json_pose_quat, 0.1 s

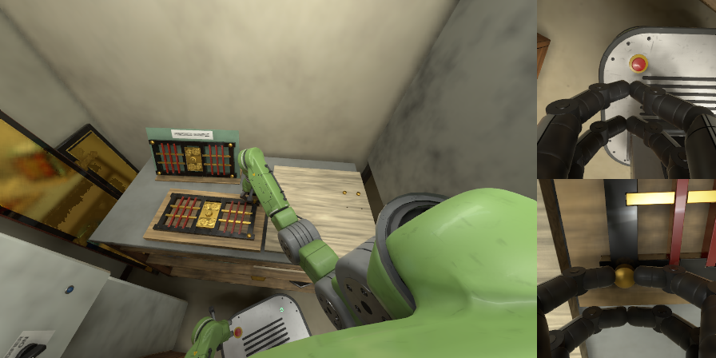R 543 -146 806, 0 0 -100, 49 87 0, 12, tips 19 -15 131, 18 13 131, -18 7 128, -18 -7 128. L 159 157 492, 0 0 -100, 0 -100 0, 0, tips 18 9 146, 18 -4 146, -18 -6 146, -18 7 146. Base. Head -22 50. Camera 103 -29 1498, 59 -24 -77, -38 -92 0
{"right": {"position": [0.543, -0.146, 0.806], "rotation": [0.001, 0.251, 0.968, 0.000], "gripper": 0.012, "thumb": [0.019, -0.015, 0.131], "index": [0.018, 0.013, 0.131], "middle": [-0.018, 0.007, 0.128], "ring": [-0.018, -0.007, 0.128]}, "left": {"position": [0.159, 0.157, 0.492], "rotation": [0.000, -1.000, 0.000, 0.001], "gripper": 0.000, "thumb": [0.018, 0.009, 0.146], "index": [0.018, -0.004, 0.146], "middle": [-0.018, -0.006, 0.146], "ring": [-0.018, 0.007, 0.146]}, "base": [0.000, 0.000, 0.000], "head": [-0.391, 0.879]}

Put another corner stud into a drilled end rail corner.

{"right": {"position": [0.543, -0.149, 0.805], "gripper": 0.000, "thumb": [0.019, -0.010, 0.128], "index": [0.018, 0.005, 0.127], "middle": [-0.018, 0.005, 0.127], "ring": [-0.018, -0.005, 0.127]}, "left": {"thumb": [0.018, 0.006, 0.145], "index": [0.018, -0.001, 0.145], "middle": [-0.018, -0.003, 0.144], "ring": [-0.018, 0.003, 0.144]}}
